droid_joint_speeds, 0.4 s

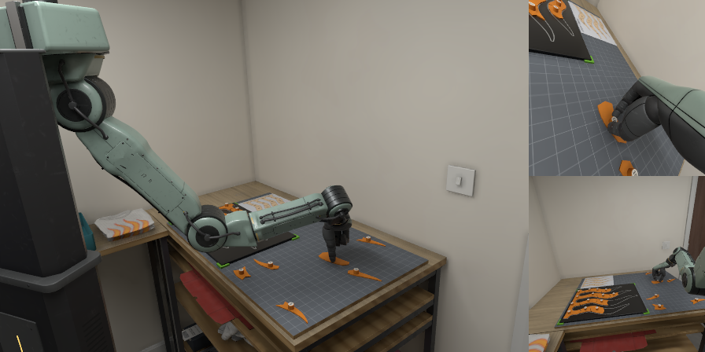R joints 58 29 72 35 -85 -65, 504 -452 36, 2 0 -100, 99 15 2, 3, tips 20 40 149, 22 71 150, 8 53 85, -13 48 76. Torso joints 695. Base. Camera -531 -688 628, 88 38 -29, 38 -92 -7

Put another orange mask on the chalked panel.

[-0.05, -0.07, 0.35, -0.02, -0.21, 0.20, 1.00, 0.000, 0.000, 0.000, 0.000, 0.000, 0.000, -0.001, 0.000, -0.003, 0.000, 0.002, -0.002, 0.000, 0.000, 0.000, 0.000]
